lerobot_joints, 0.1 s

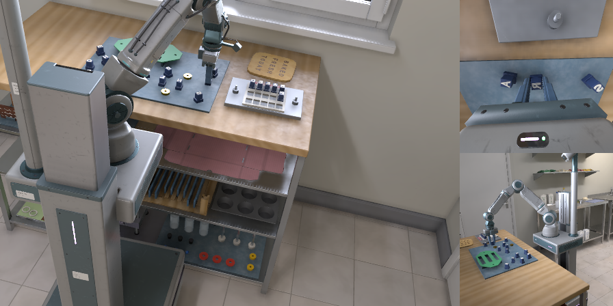R joints 47 39 33 102 -28 47 -92, 534 -197 34, 0 0 -100, -100 -3 0, 25. Torso joints 499. Base. Camera -948 -419 971, 76 5 -65, 17 -98 11
{"j1.pos": 46.5, "j2.pos": 39.3, "j3.pos": 32.5, "j4.pos": 102.3, "j5.pos": -27.7, "j6.pos": 46.9, "j7.pos": -92.3, "grip.pos": 23, "t1.pos": 499.1, "forward.pos": 0.0, "left.pos": 0.0, "turn_left.pos": 0.0}

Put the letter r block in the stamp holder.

{"j1.pos": 46.4, "j2.pos": 39.5, "j3.pos": 32.4, "j4.pos": 102.4, "j5.pos": -27.9, "j6.pos": 46.6, "j7.pos": -92.1, "grip.pos": 23, "t1.pos": 499.1, "forward.pos": 0.0, "left.pos": 0.0, "turn_left.pos": 0.0}
